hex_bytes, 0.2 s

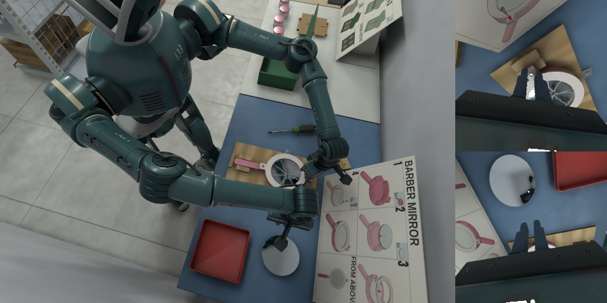R 165 721 134, 0 100 0, -96 0 26, 12. L 302 807 311, 0 100 0, -88 0 -47, 15. Base. Camera 856, 1 89 45, 100 -1 0

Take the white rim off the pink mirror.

800800800800800800E397FC80B801801802537E44800800800
